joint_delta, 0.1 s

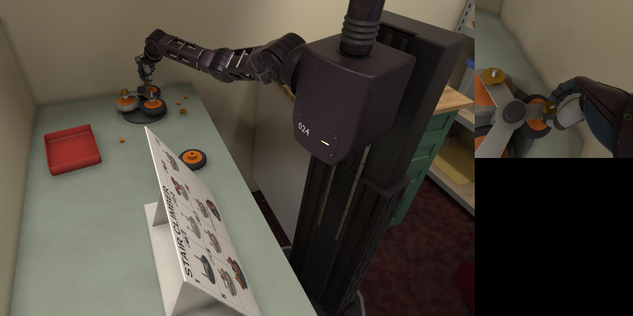R joints -17 59 60 52 26 -66 27, 165 -778 104, 0 1 -100, 5 -100 -1, 25, tips 16 21 104, 20 60 105, 5 59 104, -8 33 51, -18 33 46. Torso joints 707. Base. Camera 629 372 746, -47 -60 -65, -80 61 2

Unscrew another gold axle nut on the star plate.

R619533374440355409796494t496503500i500497501m501497501r499500505l500500504 B500500500
